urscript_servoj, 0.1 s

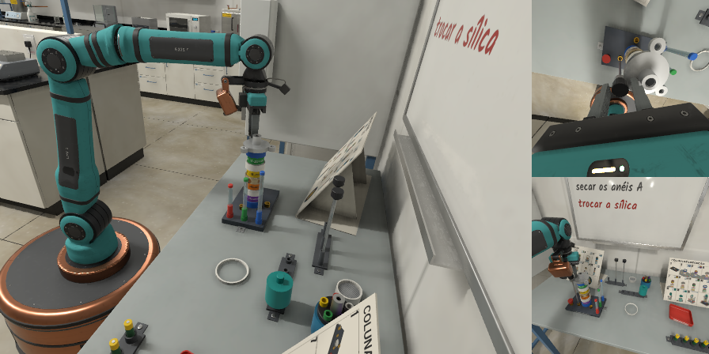R joints -4 2 86 0 92 162, 679 42 248, 0 0 -100, 37 -93 0, 36. Camera 855 -831 588, -12 87 -49, 98 18 7
servoj([-0.0687, 0.0417, 1.4970, -0.0025, 1.5992, 2.8351])
rq_move(171)

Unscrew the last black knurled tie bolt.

servoj([-0.0700, 0.0416, 1.4974, -0.0025, 1.5995, 2.7095])
rq_move(208)
